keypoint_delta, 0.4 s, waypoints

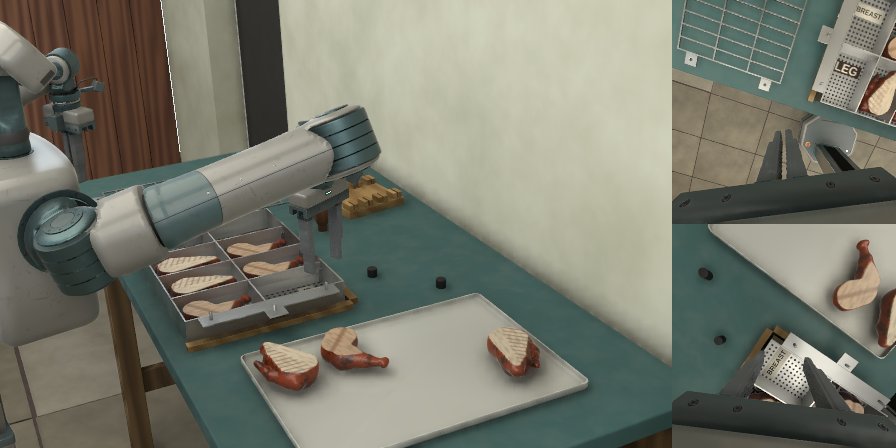R -68 819 1681, 0 100 0, -64 0 -77, 71. L -632 731 1996, 0 100 0, 78 0 -63, 7. Base. Camera 929, -2 40 91, 100 5 0

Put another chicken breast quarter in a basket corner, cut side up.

R628500396519501478483500519 L500500500504500497497500503 B500500500
